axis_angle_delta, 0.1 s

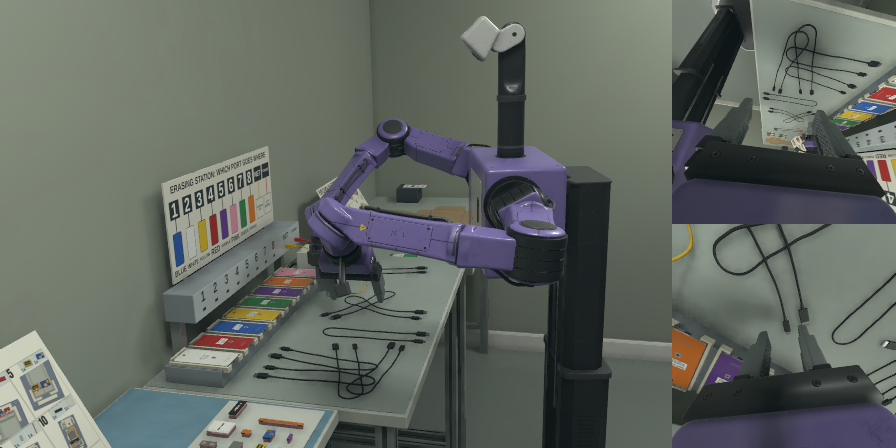R 514 -156 75, -1 -1 -100, -56 83 0, 40. L 399 331 240, -12 -56 -82, 98 -21 0, 84. Base. Camera 316 1574 691, 9 -97 -24, -100 -8 -5

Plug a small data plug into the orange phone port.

right position: 0.0 0.2 -1.0; rotation: 0.48 -0.60 0.64 0.7
left position: -0.1 -0.1 0.1
base: 0.0 0.0 0.0
